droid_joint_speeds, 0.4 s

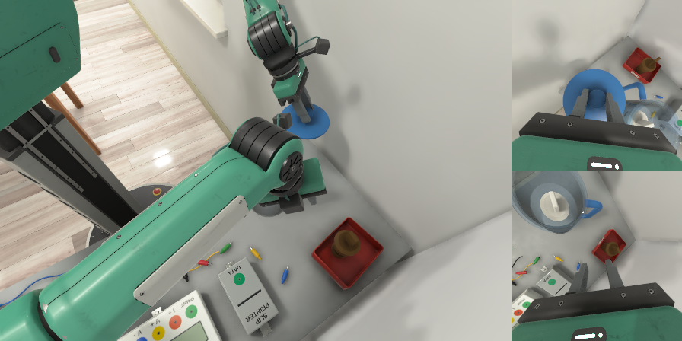R joints 74 15 -83 87 -117 71 -46, 653 68 1064, 29 27 -92, 82 42 38, 34. L joints 69 64 -87 119 42 -66 -109, 587 323 1046, 54 5 -84, 10 -100 0, 32. Torso joints 798. Base. Camera 655 -168 1507, -21 50 -84, 91 41 2

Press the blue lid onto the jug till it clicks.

[-0.01, 0.05, 0.01, 0.01, -0.02, -0.06, -0.03, 0.69, 0.14, -0.14, -0.03, 0.14, 0.07, -0.20, 0.08, 1.00, -0.001, 0.000, 0.000, 0.000]
